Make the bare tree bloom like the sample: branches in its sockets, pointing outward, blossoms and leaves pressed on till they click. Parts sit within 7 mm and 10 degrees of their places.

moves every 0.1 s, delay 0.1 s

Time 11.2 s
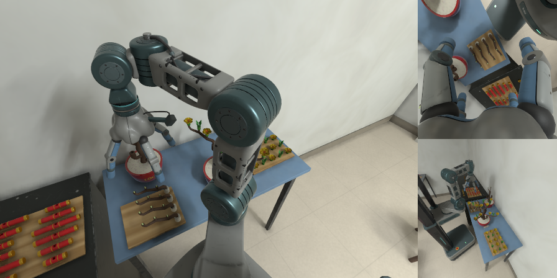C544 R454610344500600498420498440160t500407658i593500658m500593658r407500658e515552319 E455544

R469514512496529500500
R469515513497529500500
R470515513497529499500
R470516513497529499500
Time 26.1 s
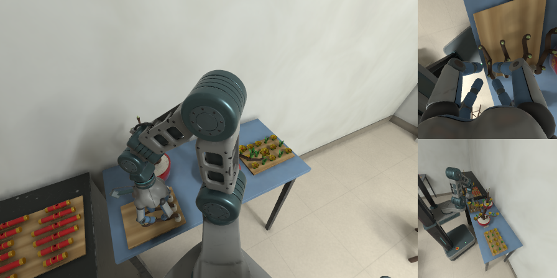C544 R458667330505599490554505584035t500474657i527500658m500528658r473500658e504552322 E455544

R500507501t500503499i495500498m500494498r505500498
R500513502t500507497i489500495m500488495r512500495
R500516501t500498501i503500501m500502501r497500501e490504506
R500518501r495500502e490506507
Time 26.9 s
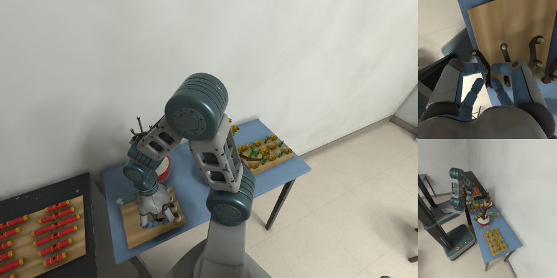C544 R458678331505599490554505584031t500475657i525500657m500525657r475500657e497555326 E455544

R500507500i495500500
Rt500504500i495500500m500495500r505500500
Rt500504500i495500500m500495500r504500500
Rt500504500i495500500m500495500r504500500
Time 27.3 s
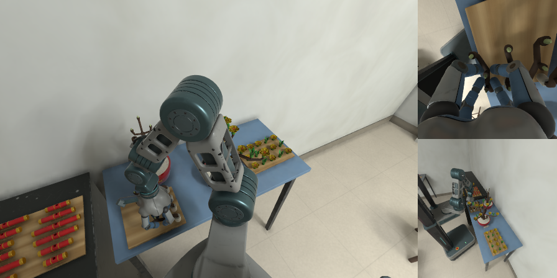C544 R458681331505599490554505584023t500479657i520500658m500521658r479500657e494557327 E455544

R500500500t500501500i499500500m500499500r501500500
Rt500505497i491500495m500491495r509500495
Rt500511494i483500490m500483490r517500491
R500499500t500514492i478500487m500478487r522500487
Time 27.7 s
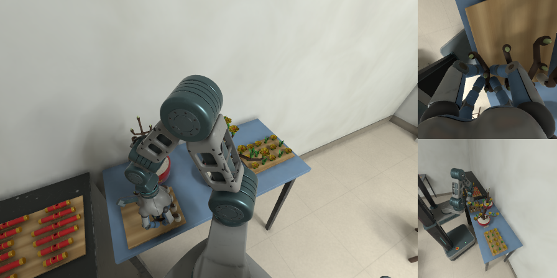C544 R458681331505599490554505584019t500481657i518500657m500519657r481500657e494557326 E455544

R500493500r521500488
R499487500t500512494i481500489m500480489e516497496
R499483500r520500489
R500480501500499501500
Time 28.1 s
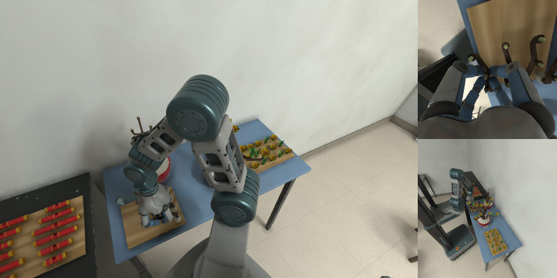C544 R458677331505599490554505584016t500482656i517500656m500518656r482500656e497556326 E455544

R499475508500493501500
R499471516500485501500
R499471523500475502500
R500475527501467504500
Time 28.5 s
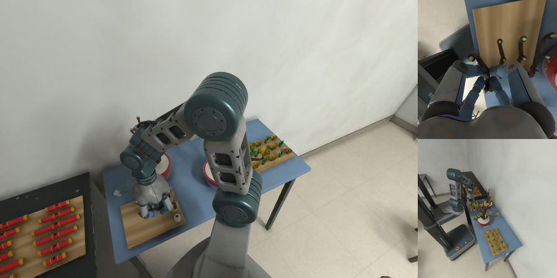C544 R457666335504600491540506591016t500482656i517500656m500518656r482500656e505554324 E455544

R501480528501463504500
R502482527502462503500
R502484527502462503500
R502485527502462503500
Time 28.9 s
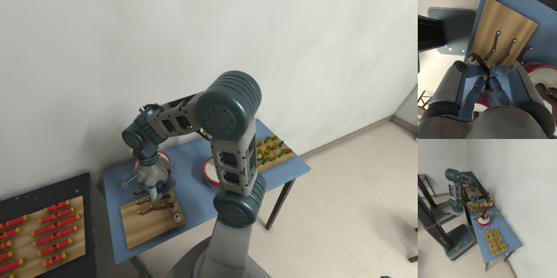C544 R458657347503600495488505599016t500482656i517500656m500518656r482500656e510553324 E455544

R503487526503462502500
R502487526504463501500
R502488525504463500500
R503488526504462500500
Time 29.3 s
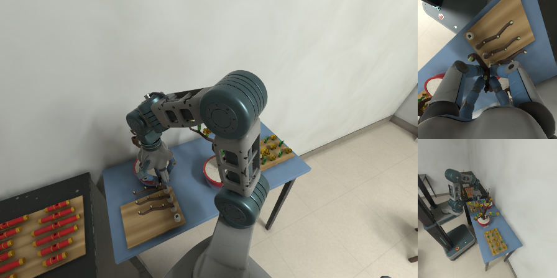C544 R459651359501600500438500578016t500482656i517500656m500518656r482500656e513553324 E455544

R502489527504462499500
R502488527503462498500
R502489528503462497500
R503489530503462497500
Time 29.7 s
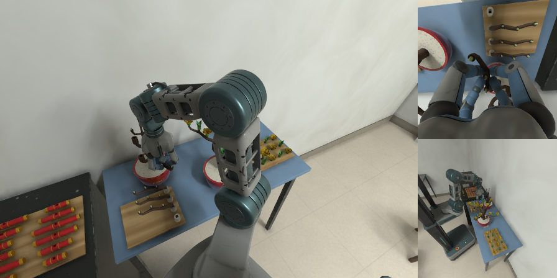C544 R460646370501600505406499534016t500482656i517500656m500518656r482500656e512554325 E455544

R503488532503463496500
R503490532503464496500
R502501527502471497500
R502512520501480498500
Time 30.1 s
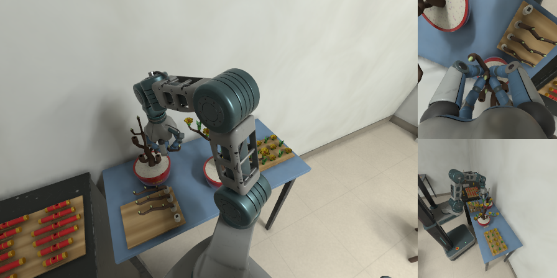C544 R462642383502600509402504482016t500482656i517500656m500518656r482500656e510555329 E455544

R501511510501490499500
R501504503
hold
R500500499500500500500
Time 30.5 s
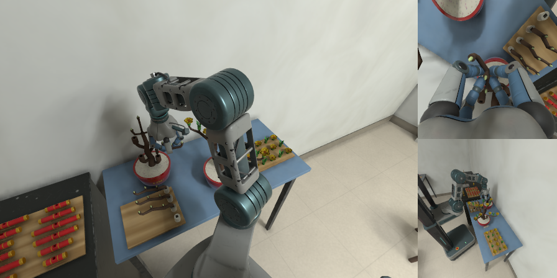C544 R462646387502599510405505470016t500482656i517500656m500518656r482500656e508556332 E455544

R499501500
R500505500500499500500t500511495m499480489
R500509500
R500512500500499500500m499480489
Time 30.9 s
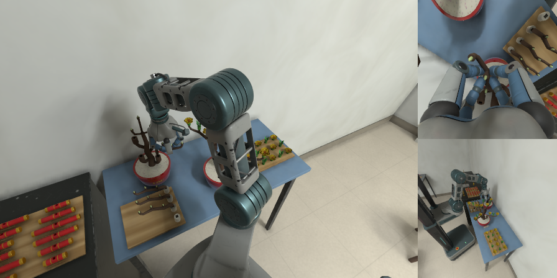C544 R462647387502599510405505469016t500482656i517500656m500518656r482500656e507556332 E455544

R500512500500499500500i481500490m499480489
R500512500m499480488r521500488
R500512500m499480488
R500512500m499480488e499505504
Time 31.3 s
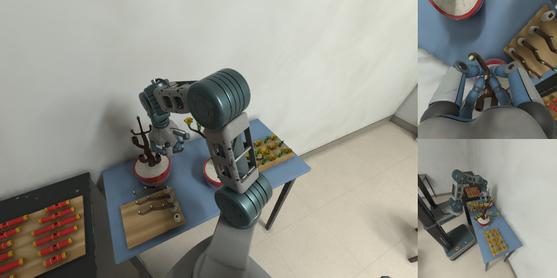C544 R462652387502599510405505468016t500482656i517500656m500517656r482500656e506557334 E455544

R500511500m499480488
R500507499m499480488
Rm499480489
Rm499480489
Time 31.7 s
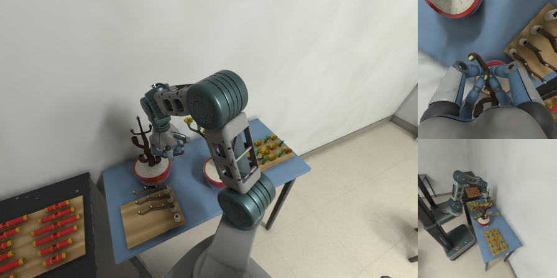C544 R462656387502599510405505468016t500482656i517500656m500517656r482500656e506558335 E455544

Rm499480489
Rt500508496i485500492m499485492r516500491
Rt500503499i495500498m500495498r506500498
Rt500499500i501500500m500501500r499500500
Rt500497500i503500500m500503500r497500500
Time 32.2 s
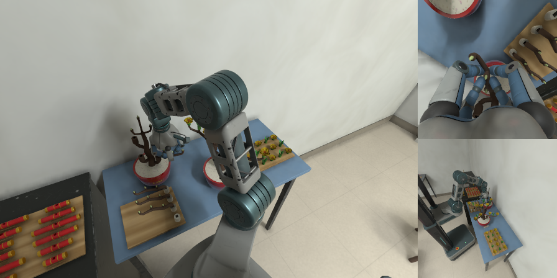C544 R462656387502599510405505468018t500482656i518500657m500518657r481500657e506558335 E455544

Rt500496500i504500500m500504500r496500500
hold
Rt500498500r498500500
Ri502500500
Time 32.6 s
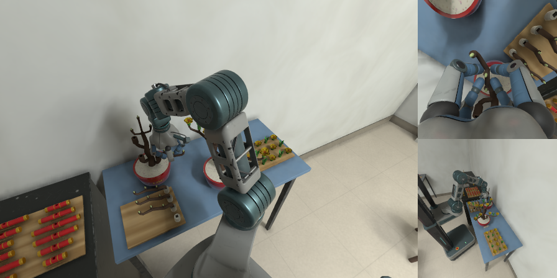C544 R462656387502599510405505468026t500478656i522500657m500522657r478500657e506558335 E455544

R500498501t500499500i503500500m500502500r498500500
R500489501t500498500
R500478500t500498501r498500501
R499467497500503500500m500501501
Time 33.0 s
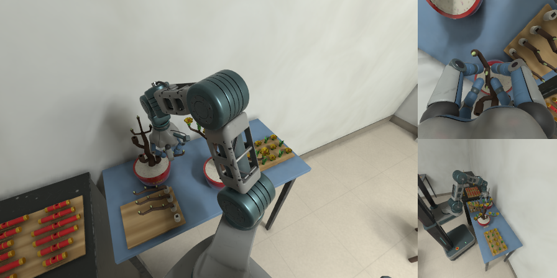C544 R462653387502599510405505468029t500476656i524500657m500524657r476500657e506558335 E455544

R499464493500508500500
R497476486500519502500i501500500m500501500
R496491480499529503500
R495503476498534503500
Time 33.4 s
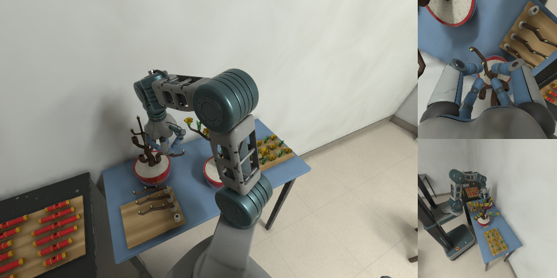C544 R461641383502599510401503487031t500475657i525500657m500525657r475500658e509555330 E455544

R495508476498534503500
R495509477498535503500
R496509477498535503500
R496509478498535503500
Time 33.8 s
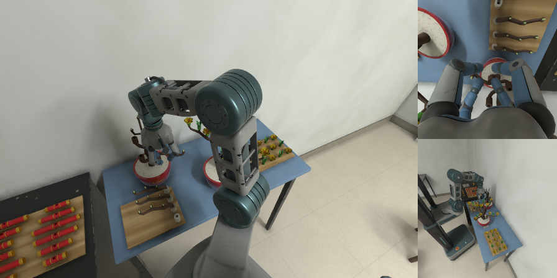C544 R459644373502600507407499537031t500475657i526500657m500525657r475500658e510554327 E455544

R496508479498535502500
R496509479497535502500
R496509480497535502500
R496509480497535502500
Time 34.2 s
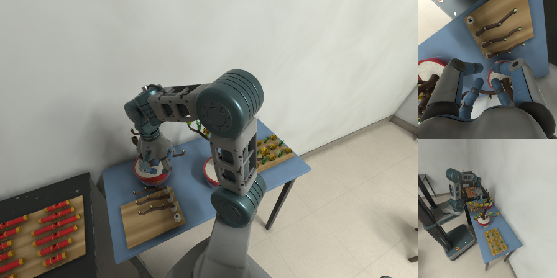C544 R457648364501600503437498577031t500475657i526500657m500525657r475500658e511553325 E455544

R496510479498535501500
R496511479498535501500
R496512479499535500500e500501500
R496513479499535500500
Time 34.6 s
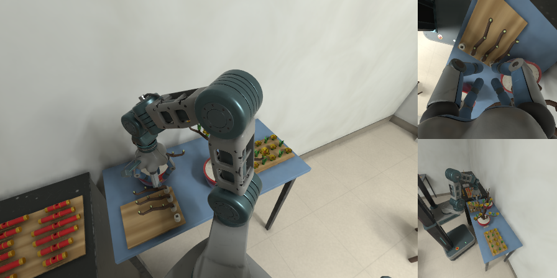C544 R456653355500600500483500598031t500475657i526500657m500525657r475500658e511553324 E455544

R497514478500535500500
R495516478500535501500
R495518479500534500500
R498522482500527500500
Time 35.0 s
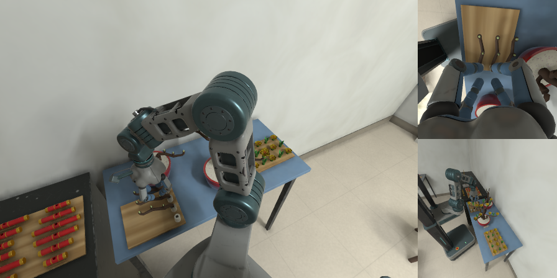C544 R454660346500600500533500594031t500475657i526500657m500525657r475500658e509553323 E455544

R498524486500518500500
R498516492500509501500
hold
hold
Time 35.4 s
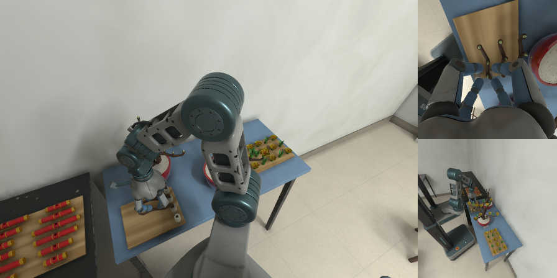C544 R453667341500600501554499584031t500475657i526500657m500525657r475500658e504554324 E455544

hold
R500507501
R500513501
R500517501
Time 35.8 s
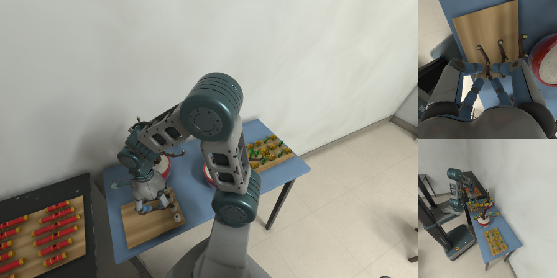C544 R453669341500600500554500584031t500475657i526500657m500525657r475500658e503554324 E455544

R500518500
R501518500
R500517500
R500516500
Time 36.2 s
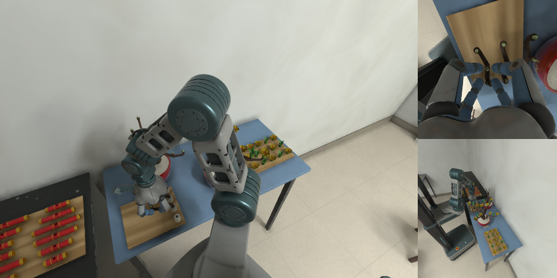C544 R453677341500600500554500584031t500475657i526500657m500525657r475500658e498556326 E455544

R500513500
R500507500
R500502500
hold
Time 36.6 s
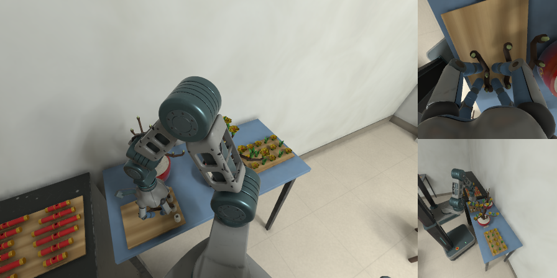C544 R453681341500600500554500584031t500475657i526500657m500525657r475500658e493558327 E455544

Rt500505500i496500500m500496500r505500500
hold
Rt500505500i496500500m500496500r506500500
Rt500505500i496500500m500496500r506500500
Rt500505500i496500500m500496500r501500499
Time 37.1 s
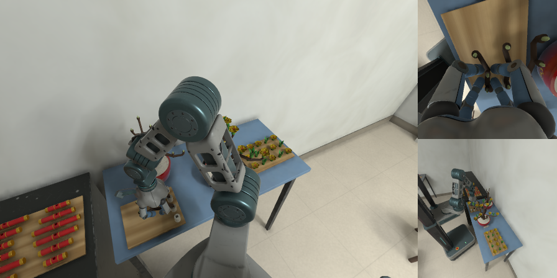C544 R453681341500600500554500584023t500480657i522500657m500522657r479500658e493558327 E455544

Rt500503500i501500500m500498500r500500499
Rt500505497i492500496m500492496r510500495
Rt500510494i483500492m500484492r520500491
R500499500t500512493i480500490m500481490r521500490
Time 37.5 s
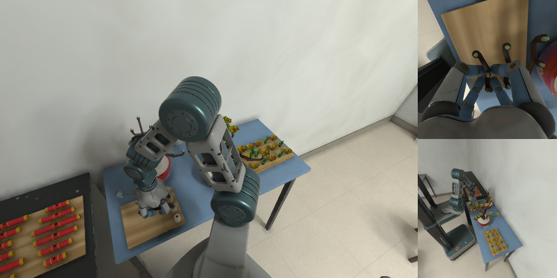C544 R453681341500600500554500584018t500483658i521500657m500520658r481500657e494558327 E455544

R500493500t500508496i485500493m500485493r516500493
R499487500499500500500m500485492
R499482500
R499480501i485500492m500484491r516500491
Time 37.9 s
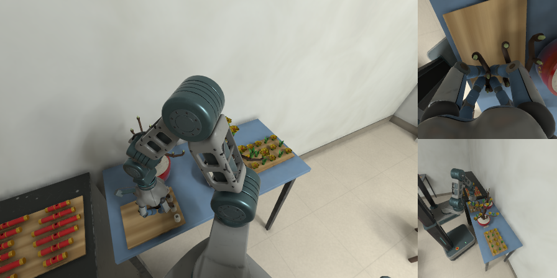C544 R453678341500600500554500584016t500484656i519500657m500519657r483500657e496557327 E455544

R497472503500498500500
R493465507500495500500i486500493m500485492r515500492
R485459515500489500500t500508496r516500492
R478457522500484499500t500510494i483500491m500482490r518500490
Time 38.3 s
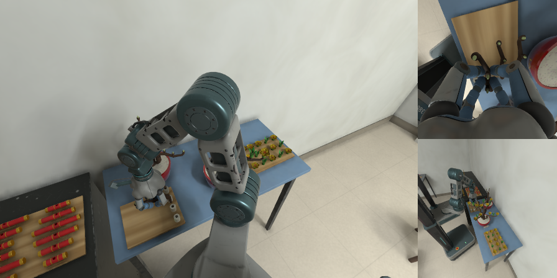C544 R451667343499600500551500586016t500484656i519500656m500519657r483500657e503554325 E455544

R474459527500482499500t500511494i481500490m500480489r520500489
R473462528500481499500t500512494i480501489m500479488r521501488
R473465530500480500500
R472467532500480500500t500511494
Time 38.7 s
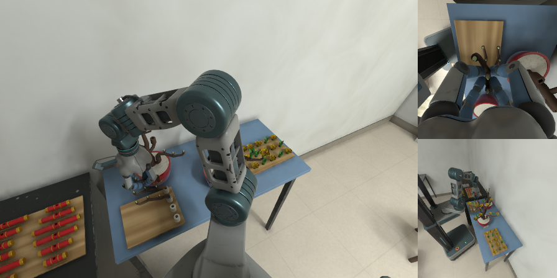C544 R442649353500600500528500596015t500484656i518500656m500519657r483500657e501554326 E455544

R471469534500481500500
R471473535501483500500
R478491528501488500500
R486509519501492500500e483511513
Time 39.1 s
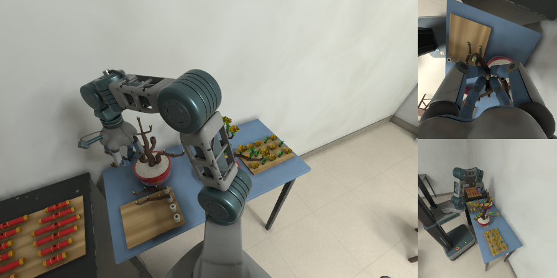C544 R430636367500600499501501600015t500485656i518500656m500518656r483500657e491556332 E455544

R493512510
R498505504t500509496i484501492m500482491r518501491
R500500500500500500500t500507497i486501493m500484492r516501492
Ri487501494m500485492r515501493
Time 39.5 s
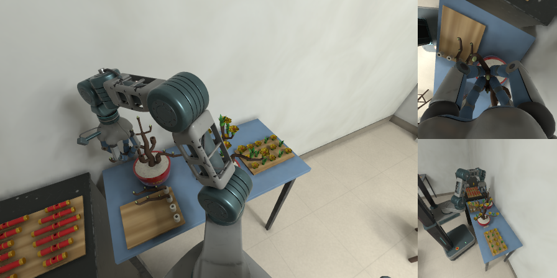C544 R426639372500600500494500600015t500484656i518500656m500519657r483500657e487559335 E455544

Ri487501493r515501492
R500501500i487501493r515501492
R500505500501500500500
R501510501501500499500i487501493r515501492
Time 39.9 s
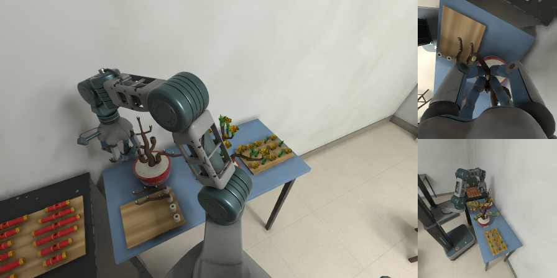C544 R426639372500600500494500600016t500484656i518500656m500519657r483500657e487559336 E455544

R501512501501499499500i487501494r515501493
R500513500501499499500i487501494r515501493
R501513499i487501494r515501493
R500513499i487501494r515501492
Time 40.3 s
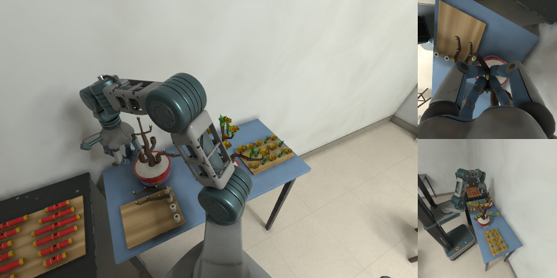C544 R427644372502600501493499600016t500484656i518500656m500519657r483500657e485560336 E455544

R500512500i487501494r515501492
R500511500i487501494r515501492
R500507500i487501493r515501492
Ri487501493r515501492
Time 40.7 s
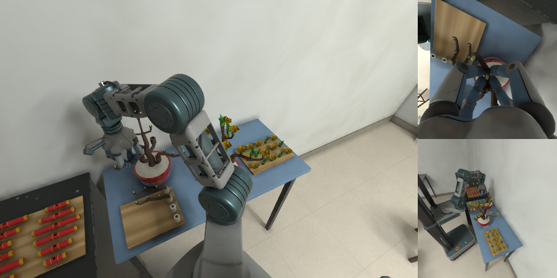C544 R427649372502600502493499600016t500484656i518500656m500519657r483500657e484561336 E455544

Ri487501494r515501493
Ri487501494r515501492
Rt500505497i490501495m500488494r511501494
Rt500502499i497500498m500496498r504500498
Rt500499500i501500500m500501500r499500500
Rt500497500i503500500m500503500r497500500
Rt500495500i505500500m500505500r495500500
Rt500493500i506500500m500506500r493500500
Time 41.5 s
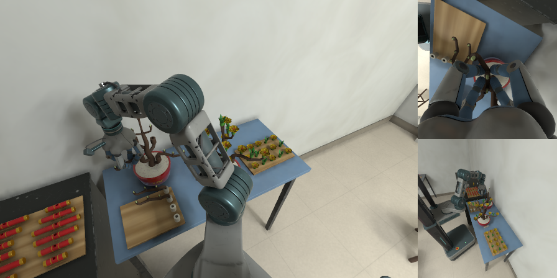C544 R427649372502600502493499600021t500481657i521500657m500521657r480500657e484561336 E455544

Rt500494501i505500501m500506501r494500500
Rt500497501i501500501m500502501r497500500
R500498500i500500501
R500489500m500499500
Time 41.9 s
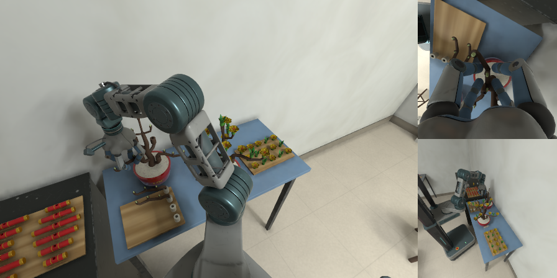C544 R427649372502600501493499600033t500475657i526500657m500527658r474500657e484561336 E455544

R500477499
R501465497500501500500
R503461492500504500500
R513479481500510500500
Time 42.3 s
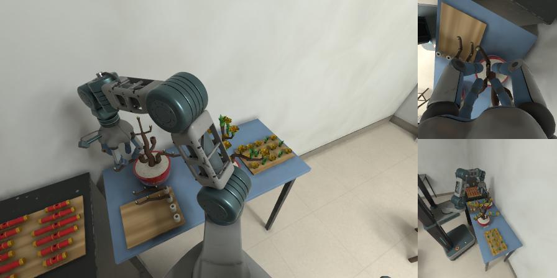C544 R427638371501600501494499600032t500475657i525500658m500526658r474500657e486559335 E455544

R523503472500516500500
R527520472499519501500
R526528477499520501500
R523533481499520501500
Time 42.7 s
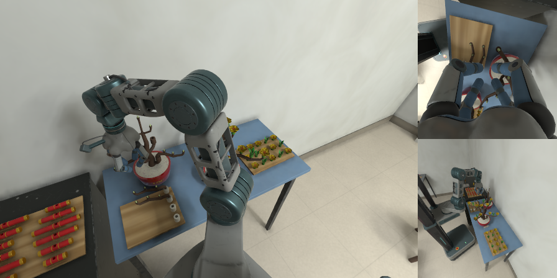C544 R436640361501600501518499598032t500475657i525500658m500526658r474500657e495555329 E455544

R521536484499520501500
R519539485499519500500
R518541487499517500500
R514539490500513500500
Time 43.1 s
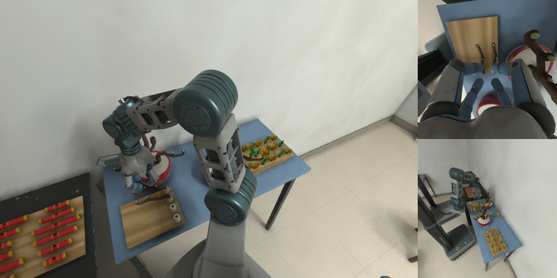C544 R444656354500600500545500589032t500475657i525500658m500526658r474500657e500554327 E455544

R509532494500508500500e494506504
R504518497
R501506499
R500500500
